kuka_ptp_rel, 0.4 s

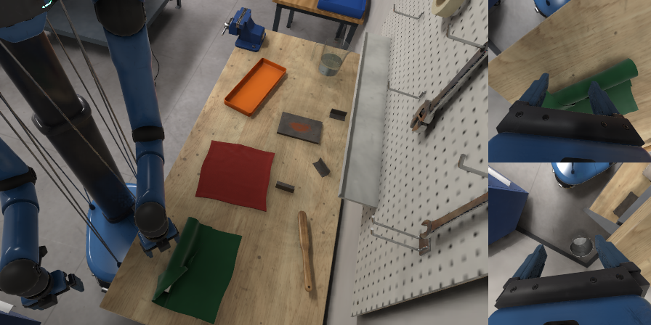R joints 15 -8 117 0 -108 0, 368 -293 947, 1 0 -100, 26 97 0, 94. L joints -31 12 97 0 -109 21, 444 1 967, 0 0 -100, 17 98 0, 77. Torso joints 806. Base. Camera 779 -78 1930, -35 42 -84, 68 73 8

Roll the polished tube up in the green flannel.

R: PTP_REL {A1 0.03, A2 0.03, A3 -0.05, A4 0.01, A5 0.00, A6 -0.03}
L: PTP_REL {A1 -0.48, A2 1.02, A3 -2.72, A4 0.08, A5 1.72, A6 1.36}
